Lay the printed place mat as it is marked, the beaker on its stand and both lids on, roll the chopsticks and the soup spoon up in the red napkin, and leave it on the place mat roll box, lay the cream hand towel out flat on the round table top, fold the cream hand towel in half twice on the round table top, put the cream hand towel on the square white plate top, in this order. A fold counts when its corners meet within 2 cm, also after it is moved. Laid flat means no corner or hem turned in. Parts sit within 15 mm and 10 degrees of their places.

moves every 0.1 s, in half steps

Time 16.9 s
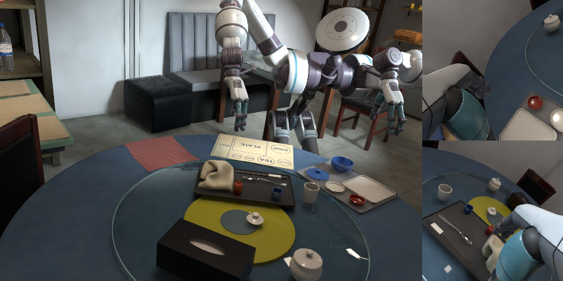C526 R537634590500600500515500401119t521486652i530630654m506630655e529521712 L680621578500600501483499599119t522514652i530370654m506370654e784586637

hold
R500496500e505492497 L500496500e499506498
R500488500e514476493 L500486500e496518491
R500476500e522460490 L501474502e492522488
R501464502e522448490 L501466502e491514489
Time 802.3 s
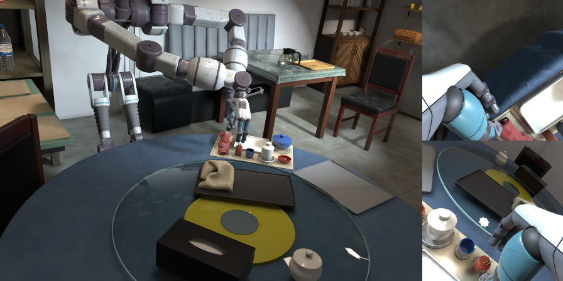C526 R549671629500600500497500400054t522521653i529595654m506595654e436598668 L544685698485513402488401489013t521459653i529425654m506425655e541570827

R500514500
R501508502
hold
hold
hold
R499500498500496500500
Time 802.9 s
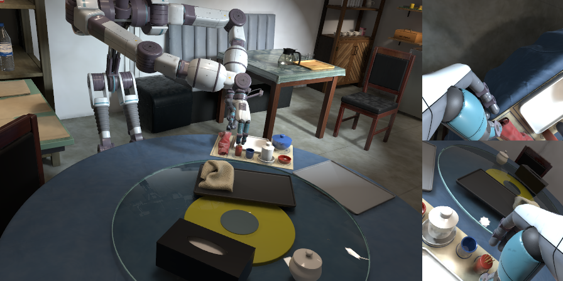C526 R550672629500600500497500400054t522521653i529595654m506595654e436599669 L544685698485513402488401489013t521459653i529425654m506425655e541570827

R501502497500492500500
R501504494502484499500
R503506493503478501500
R502508492503474501500
R504508495503476501500
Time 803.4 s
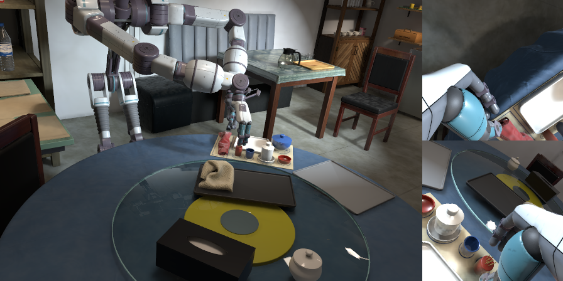C526 R550673628500600501512501401054t522521653i529595654m506595654e432600664 L544685698485513402488401489013t521459653i529425654m506425655e541570827

R502512496502484499500
R502516499502490499500
R500520500
R499520498
R500520500
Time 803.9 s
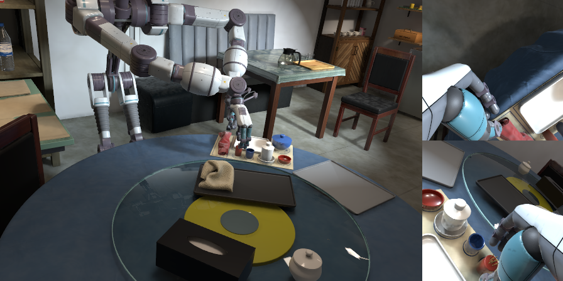C526 R550676628500600502521502402054t522521653i529595654m506595654e431602662 L544685698485513402488401489013t521459653i529425654m506425655e541570827

R500520500
R501518502e505500508
R500518500
R502518499
R500520500
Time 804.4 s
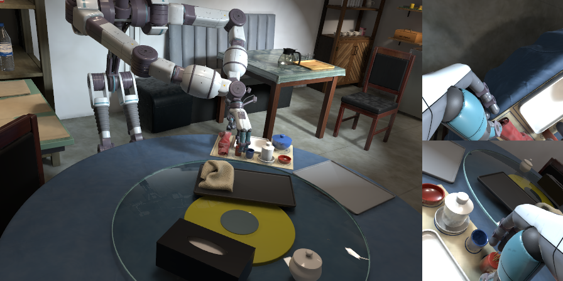C526 R550682627500600502520502402054t522521653i529595654m506595654e432603665 L544685698485513402488401489013t521459653i529425654m506425655e541570827

R501512502
R499508498
hold
hold
hold
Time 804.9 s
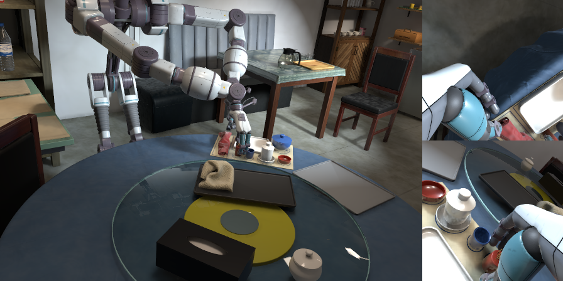C526 R550684627500600502521502402054t522521653i529595654m506595654e432604666 L544685698485513402488401489013t521459653i529425654m506425655e541570827

R497500499i500501500
R496500501t500504500i500499500m500499500
Rt500501500i500500501
Rt500503500i500496500m500496500
R500500500t500503500i500498500m500499500
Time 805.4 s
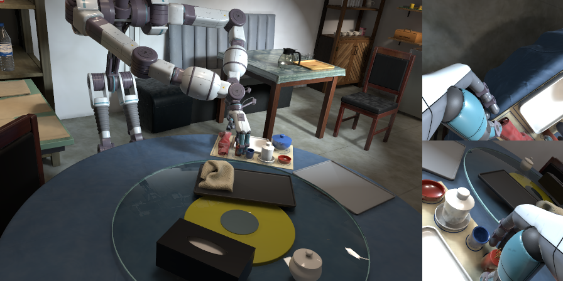C526 R550684627500600502520502402049t522523653i529593654m506593654e431605665 L544685698485513402488401489013t521459653i529425654m506425655e541570827

Rt500500501m500499500
hold
Rt500503500i500497500m500498500
Rt500503500m500497500
Ri500499500m500499500
Rt500505499i500498500m500498500
Rt500502500m500497500
Rt500502500m500499500
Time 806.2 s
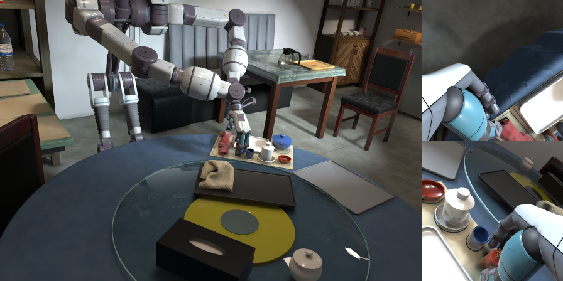C526 R550684627500600502521502402040t522528653i529589654m506589654e431605665 L544685698485513402488401489013t521459653i529425654m506425655e541570827

Rt499499500m500499500
Rt500501500
Rt500503500i501498500m500498500
Rt500502500m500497500
Rt500502500i500499500m500499500
Rt500504500i500498500m500499500
Rt500501500m500498500
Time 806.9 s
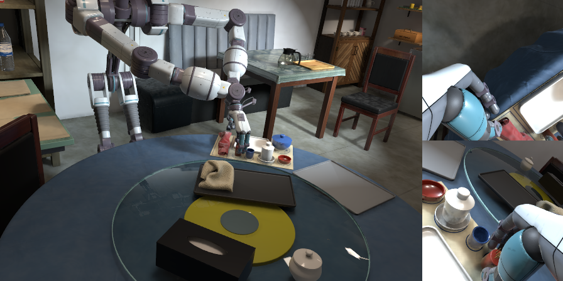C526 R550684627500600502521502402034t522531653i530587654m506587654e431605665 L544685698485513402488401489013t521459653i529425654m506425655e541570827

Rt500501500i500499500m500499500
Rt500503500i500498500m500498500
Rt499502500m500498500
Rt500501500i500499500m500499500
Rt500503499i500498500m500498500
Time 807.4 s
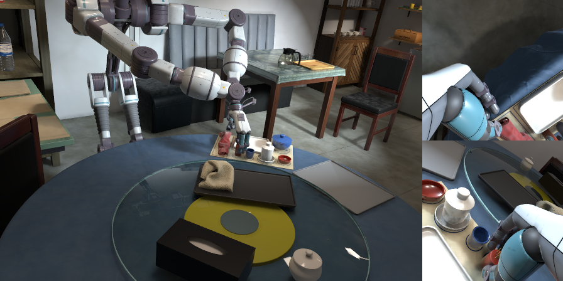C526 R550684627500600502521502402029t522534653i530584654m506584654e431605665 L544685698485513402488401489013t521459653i529425654m506425655e541570827

hold
Ri500498500
Rt500502500
hold
Rt500502500i500499500m500498500
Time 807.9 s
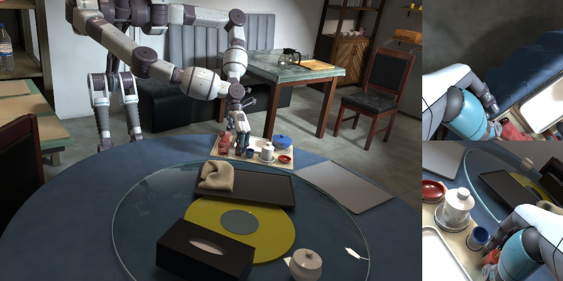C526 R550684627500600502521502402026t522536653i530582654m506583655e431605665 L544685698485513402488401489013t521459653i529425654m506425655e541570827

Rt500503499m500497499
Ri500498499
hold
Ri500499500
hold
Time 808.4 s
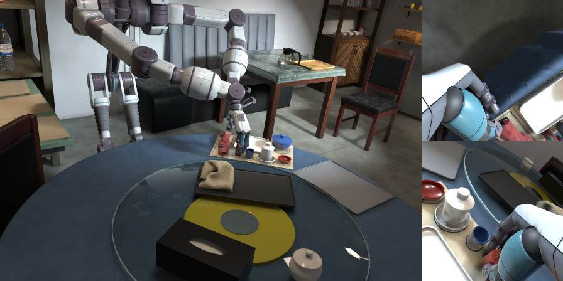C526 R550684627500600502521502402025t522536652i530581654m506583654e431605665 L544685698485513402488401489013t521459653i529425654m506425655e541570827

hold
hold
R499500498
R497500495
R496500493
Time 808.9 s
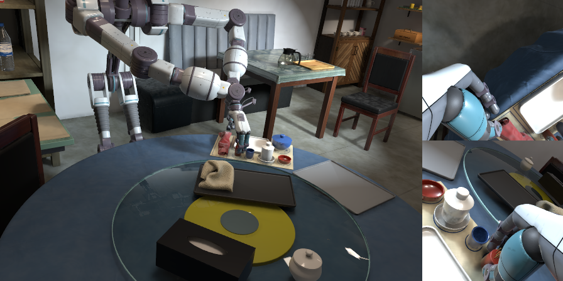C526 R549684627500600502521502402024t522536652i530581654m506583654e431605664 L544685698485513402488401489013t521459653i529425654m506425655e541570827

R496500493
R496500493
R495500492
R495500492
R495500492
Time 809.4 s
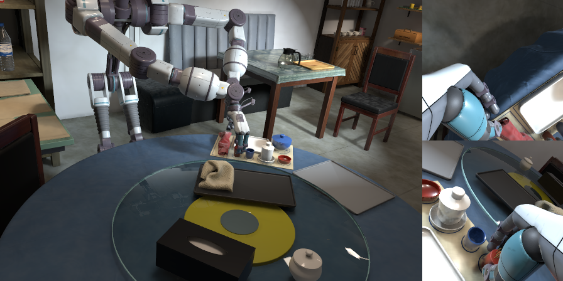C526 R548684625500600502521502402024t522536652i530581654m506583654e430605663 L544685698485513402488401489013t521459653i529425654m506425655e541570827

R496500491
hold
R498500497
hold
hold
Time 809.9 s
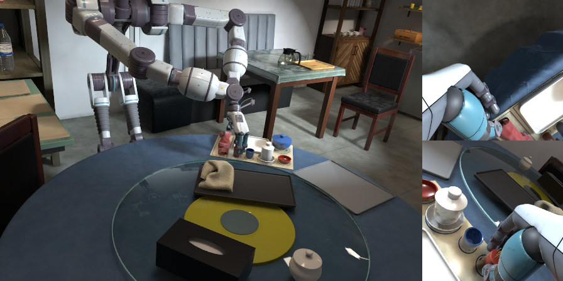C526 R548684624500600502520502402024t522536652i530581654m506583654e429605662 L544685698485513402488401489013t521459653i529425654m506425655e541570827

hold
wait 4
Rt499501500m500499500
Rt499500500i500499500m500499500
Rt500499500i500501500m500501500
hold
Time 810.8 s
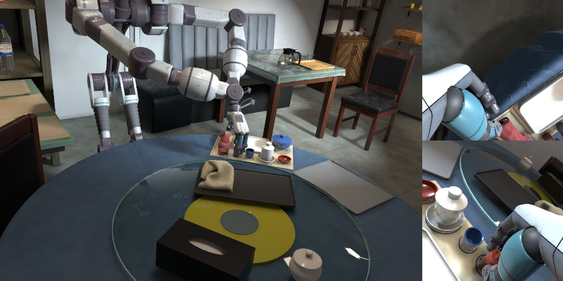C526 R548684624500600502521502402026t522535653i530581654m506583655e429605662 L544685698485513402488401489013t521459653i529425654m506425655e541570827

Rt500499500i500502500m500502500
Ri500502500
Rt500498500i500503500m500503500
Rt500495500i500505500m500504500
Rt500494500m500503500
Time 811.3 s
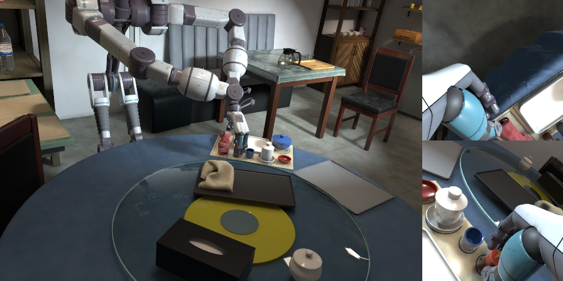C526 R548684624500600502521502402034t522532653i530586654m506588655e429605662 L544685698485513402488401489013t521459653i529425654m506425655e541570827

hold
hold
hold
Rt500496501i500504500m500503500
Rm500504500
Rm500503500
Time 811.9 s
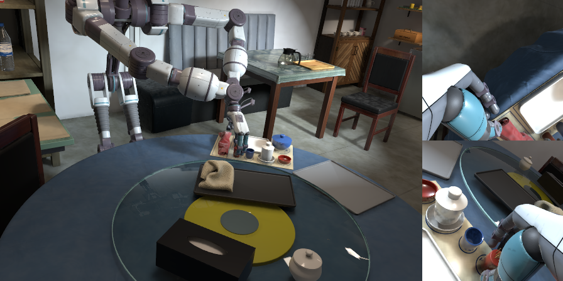C526 R548684624500600502521502402044t521526653i530591654m506591655e429605662 L544685698485513402488401489013t521459653i529425654m506425655e541570827

Rt500498500
Rt500497500i500502500m500502500
Rt500497500i500503500m500503500
Ri500502500m500502500
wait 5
R500496500
R500492500
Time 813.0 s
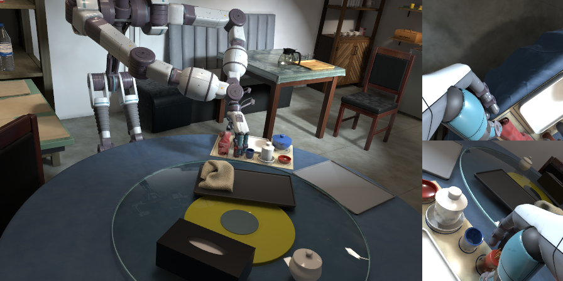C526 R548684624500600502520502402051t521522653i530594654m506594655e429605662 L544685698485513402488401489013t521459653i529425654m506425655e541570827

R500484500
R500478500
R500474500
R499474498
R500472500
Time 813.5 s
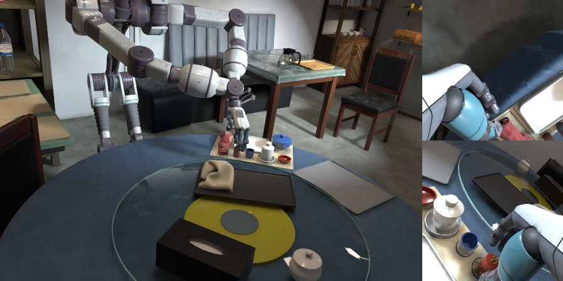C526 R547678624500600502521502402051t521522653i530594654m506594655e428603659 L544685698485513402488401489013t521459653i529425654m506425655e541570827

R500472500
R500474500
R500474500e500482488
R500472500
R499472498
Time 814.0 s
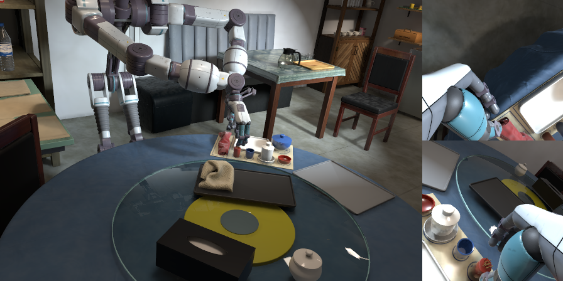C526 R547671624500600502521502402051t521522653i530594654m506594655e427599656 L544685698485513402488401489013t521459653i529425654m506425655e541570827

R490476499501496502500
R481478496501490502500
R466482491503482501500
R456484491506476501500
R447486489506474501500
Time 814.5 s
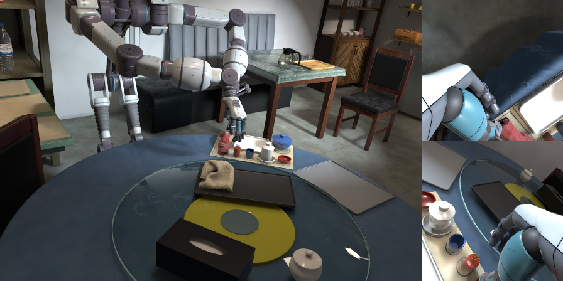C526 R540666623498600503533504406051t521522653i530594654m506594655e418599646 L544685698485513402488401489013t521459653i529425654m506425655e541570827

R446484490504472502500e427496435
R446486490504472502500e427494440
R446484490504470502500e429494446
R444488491507470503500e428498452
R446488490507472503500e431494457
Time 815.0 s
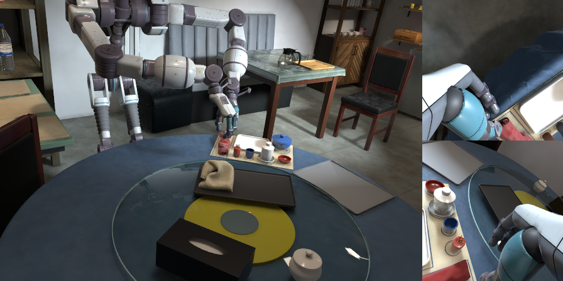C526 R526662620496600505556507417051t521522653i530594654m506594655e400598632 L544685699485513402488401489013t521459653i529425654m506425655e541570827

R449488491507474503500
R453488490504476502500
R464492492504480502500
R478496495503488501500
R490498499503494501500
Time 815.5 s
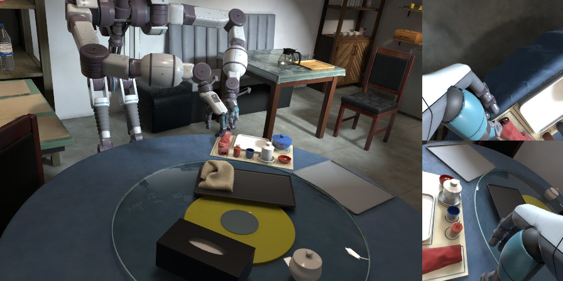C526 R517660619494600507569509428051t521522653i530594654m506594655e387597624 L543685698485513402488401489013t521459653i529425654m506425655e541570827

hold
R500500500
hold
hold
R494500494
R487498487499502498500
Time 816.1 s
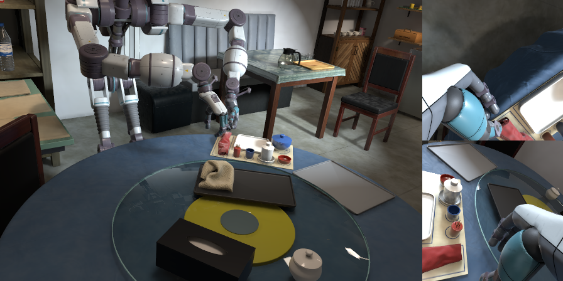C526 R517660619493600507569510428051t521522653i530594654m506594655e386597624 L544685698485513402488401489013t521459653i529425654m506425655e541570827

R476496475496502498500
R467494464496504498500
R460494457495504496500e456492481
R458494454495506496500e453492478
R456494455495506496500e452494481
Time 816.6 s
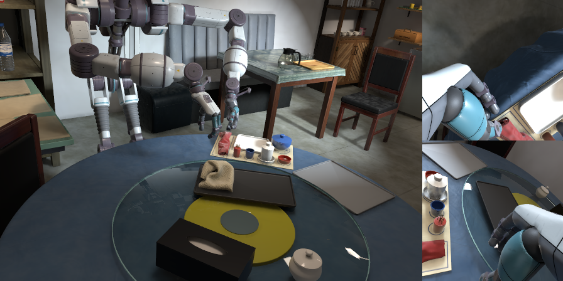C526 R508658609496600503567505426051t521522653i530594654m506594655e377596620 L544685698485513402488401489013t521459653i529425654m506425655e541570827

R456494455495506496500e451498484
R458490454495504496500
R458494454495504496500
R458494454495506496500
R458492454495506496500
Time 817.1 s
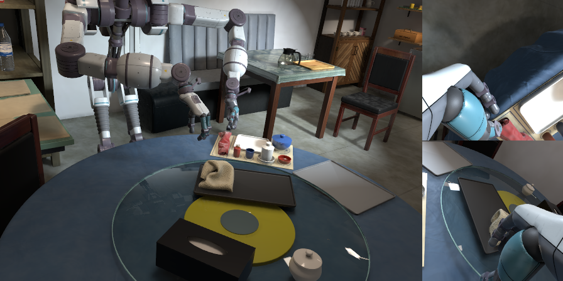C526 R499657599500600500564500423051t521522653i530594654m506594655e365596616 L544685699485513402488401489013t521459653i529425654m506425655e541570827

R456494455495506496500e454494487
R456494455495504496500e452492488
R458492454495504496500e454494492
R458492454495506496500e455496493
R456496455495506496500e455498493
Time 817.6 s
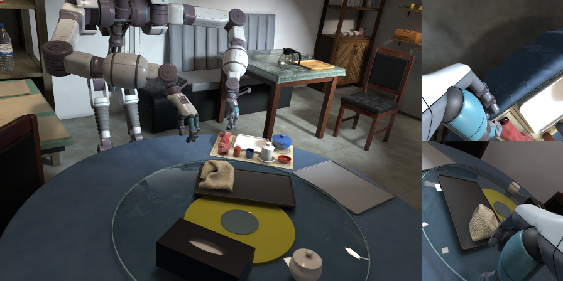C526 R488655587503600495560494420051t521522653i530594654m506594655e353595614 L544685698485513402488401489013t521459653i529425654m506425655e541570827

R457496456495504496500e455498493
R457492452494506494500e456496495
R458492454494506494500
R460494457495504496500
R462496460496504498500
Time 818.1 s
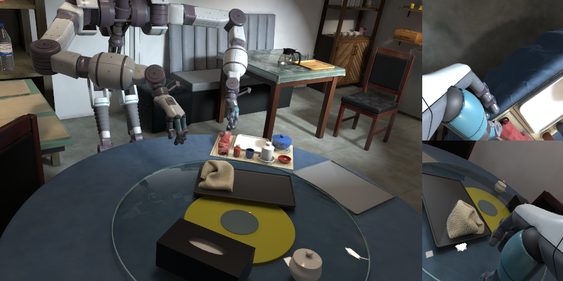C526 R476653574507599490555487418051t521522653i530594654m506594655e342595613 L544685698485513402488401489013t521459653i529425654m506425655e541570827

R473496470496504498500
R482496480
R493498493
hold
hold
hold
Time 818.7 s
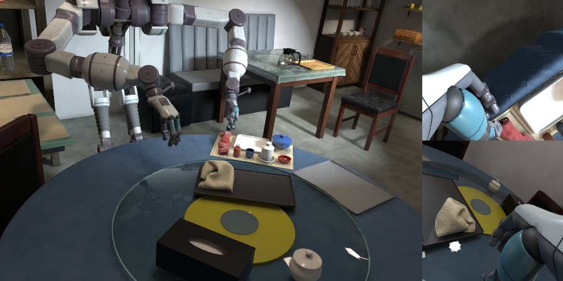C526 R472652569508599488554485417051t521522653i530594654m506594655e338595613 L544685698485513402488401489013t521459653i529425654m506425655e541570827

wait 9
Le503494493
Le505492492
L500498500t500503500i500498500m500497500e503490493
L501496502t500506500i500494500m500494500e502492496
L501490502t500509500i500491500m500491500e499492503
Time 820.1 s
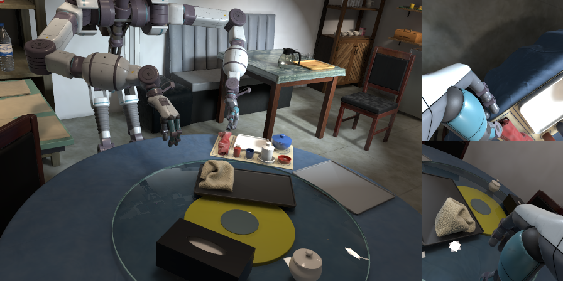C526 R472652569508599488554485417051t521522653i530594654m506594655e338595613 L544685699485513402488401488018t521461653i529423654m506422655e541570827

L500482500t500510500i500489500m500490500e497494514
L499480503t500511500i500489500m500489500e492500524
L501474502t500511500i500489500m500489500
L501470504t500512500i500489500m500489500
L503464505t500512500i500489500m500489500
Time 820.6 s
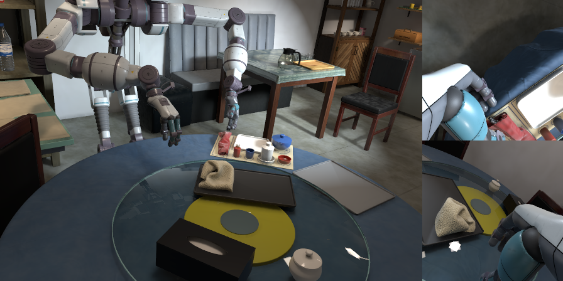C526 R472652569508599488554485417051t521522653i530594654m506594655e338595613 L543681699484512402489401490052t521478653i529405654m506405655e540569830

L504460507t500511500i500490500m500489500
L503464505t500508500i500493500
L499474503
L500484500
L502490499
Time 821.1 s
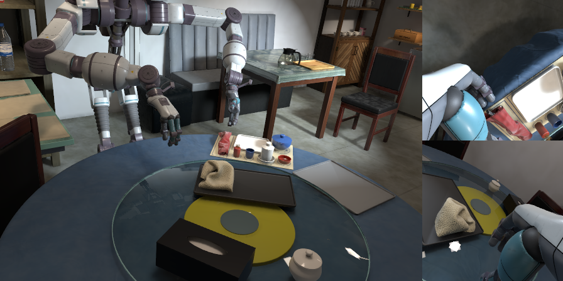C526 R472652569508599488554485417051t521522653i530594654m506594655e338595613 L544673700485513402488401489074t521489653i530395654m506395655e535570838

hold
hold
hold
hold
L497500499
L496500498502504496500
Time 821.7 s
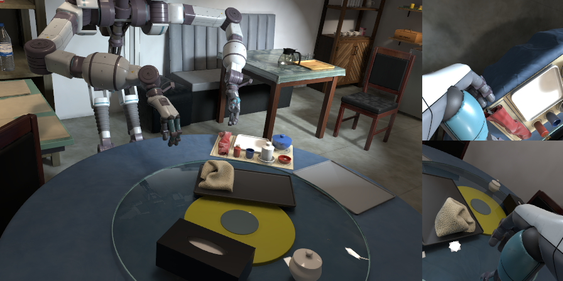C526 R472652569508599488554485417051t521522653i530594654m506594655e338595613 L544672700485513402488401489074t521489653i530395654m506395655e535570839

L493500493504508495500
L491500489505512492500
L487502487507514488500
L483502485507518486500
L479502483511522483500
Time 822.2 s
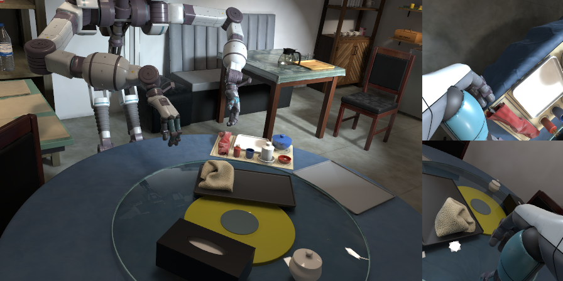C526 R472652569508599488554485417051t521522653i530594654m506594655e338595613 L540673697476519405479403486074t521489653i530395654m506395655e537569836

L478504481512526482500
L476504478513530480500e513498468
L475506476514532477500e513504468
Re499496498 L472508475515534476500e514510467
L473506473514536474500e514510462
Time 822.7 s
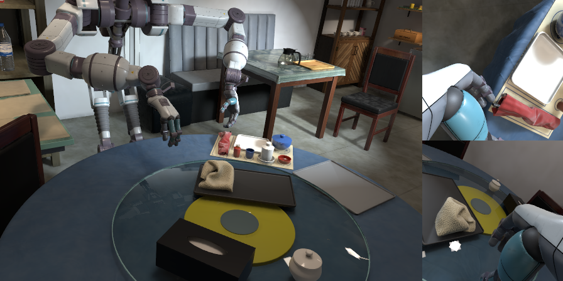C526 R472653569508599488554485417051t521522653i530594654m506594655e338595613 L534675693459534415460410483074t521490653i530395654m506395655e540570828

L470510472516540470500e517510456
R498506501500500500500 L468516469517544467500e518518447
R499504498 L474512467516542466500e515520454
L476508468514538467500e512526456
L476506468514538467500e511528455
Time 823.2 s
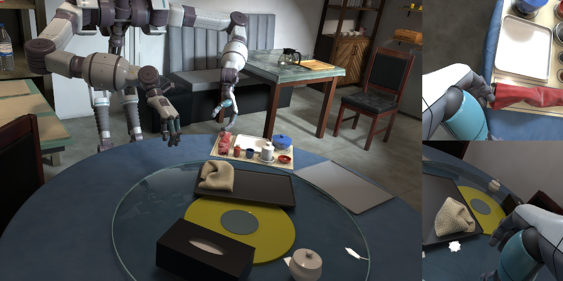C526 R472652569508599488554485417051t521522653i530594654m506594655e338594613 L527678686445559441431428492074t521490653i530395654m506395655e544574817

L480506470514536467500e509532456
L485504469514536467500e508536457
L486504468513534468500e504542459
L490500466511530466500e503544460
L494496468511528466500e499546462
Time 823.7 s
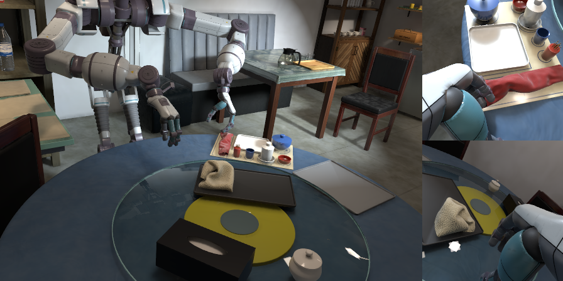C526 R472652569508599488554485417051t521522653i530594654m506594655e338594613 L523680680449578464415448507074t521490653i530395654m506395655e546583806

L496496472510524467500e497550466
L500492474509522470500e493552471
L503492479510518472500e491556475
L508488483510514472500e490554478
L510490486510510472500e489554479
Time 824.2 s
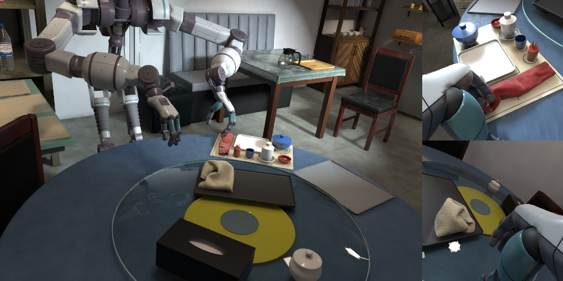C526 R472652569508599488554485417051t521522653i530594654m506594655e338594613 L525678674469593482406473522074t521490653i530395654m506395655e544596799

L512486490510508475500e485554484
L514484493509506477500e482552488
L514488500509504480500e483550492
L515490505510500482500e483548492
L517490508509498485500e482544495
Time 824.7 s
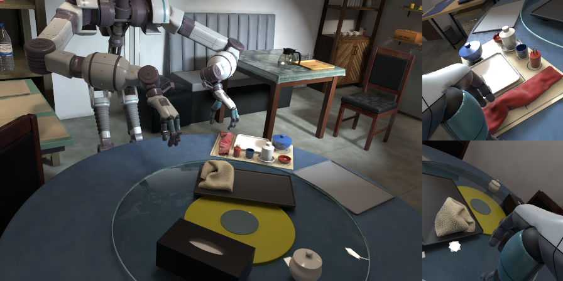C526 R472653569508599488554485417051t521522653i530594654m506594655e338594613 L529675674487599491404490525074t521490653i530395654m506395655e540609796

L515488509507498486500e482540498
L515492512508498487500e484536498
L512492511508496490500e486532497
L512494511506496491500e487526499
L509494511505498492500e488520500
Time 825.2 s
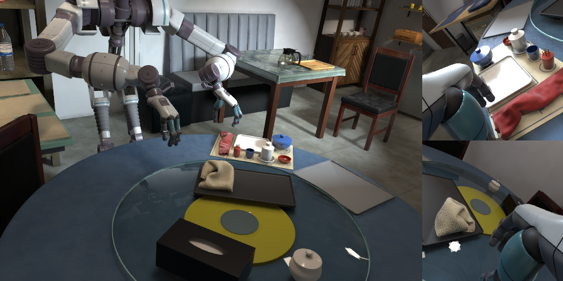C526 R472652569508599488554485417051t521522653i530594654m506594655e338594613 L533672676497600498403498522074t521490653i530395654m506395655e536617796

L507498510504498495500e491516501
L505498508505498497500e494512499
Le496508498
hold
hold
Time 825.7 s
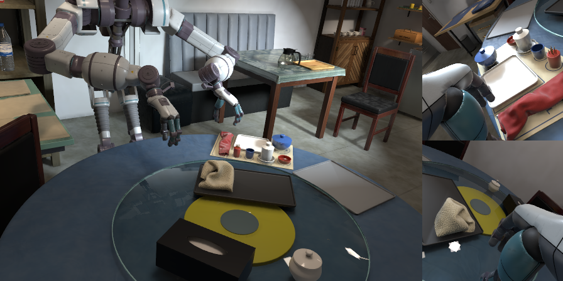C526 R472652569508599488554485417051t521522653i530594654m506594655e338594613 L534672678500600500402500521074t521490653i530395654m506395655e535620796

hold
L500500500499500498500
L500504500
L500510500499500496500
L499518498499500491500
L499524498496500486500
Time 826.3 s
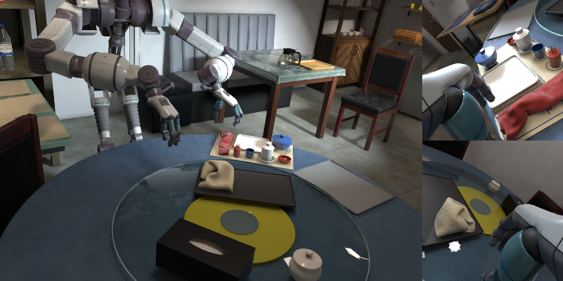C526 R472652569508599488554485417051t521522653i530594654m506594655e338594613 L535674678503600500402503521074t521490653i530395654m506395655e534621796

L498528497495500484500
L498530497496500483500
L499532498497500485500
L499530498497500485500
L499526498498500489500
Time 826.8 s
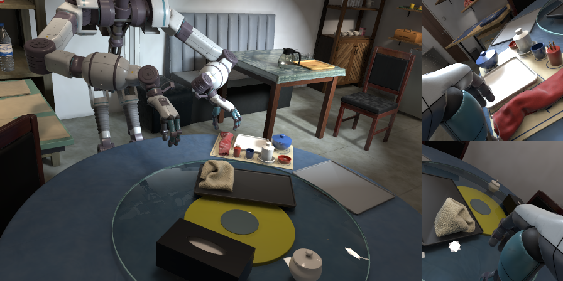C526 R472652569508599488554485417051t521522653i530594654m506594655e338594613 L535681677515599497403515521074t521490653i530395654m506395655e532626796

L499524498498500494500
L503522501
L503520501499500498500
L506512498
L508508497e503496498
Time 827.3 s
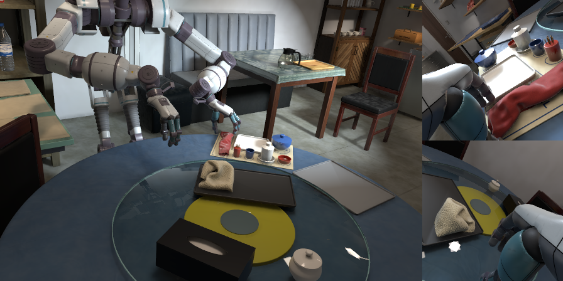C526 R472652569508599488554485417051t521522653i530594654m506594655e338594613 L535686677519598496404520521074t521490653i530395654m506395655e530628795

L511502498
L512502500
L512502500
L512500500
L512500497
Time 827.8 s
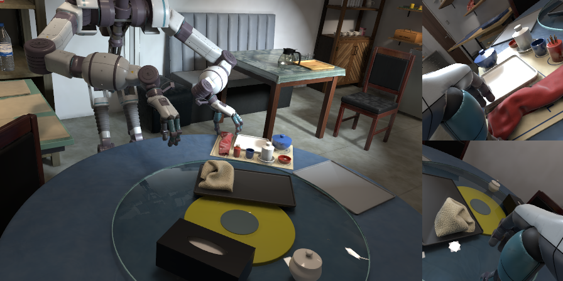C526 R472652569508599488554485417051t521522653i530594654m506594655e338594613 L538687677520598496404520521074t521490653i530395654m506395655e531627795

L512500497
L511500498
L511498498
L511500498
L511500498
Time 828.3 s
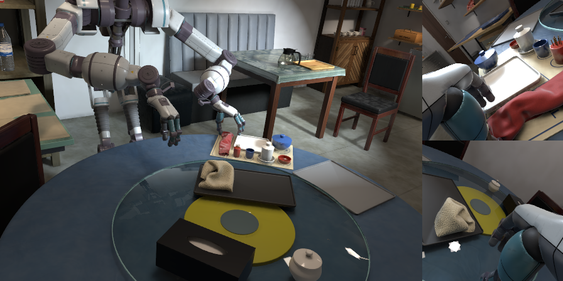C526 R472652569508599488554485417051t521522653i530594654m506594655e338594613 L541687676519598496404520521074t521490653i530395654m506395655e531626796

L509500499
L506500498
hold
hold
hold
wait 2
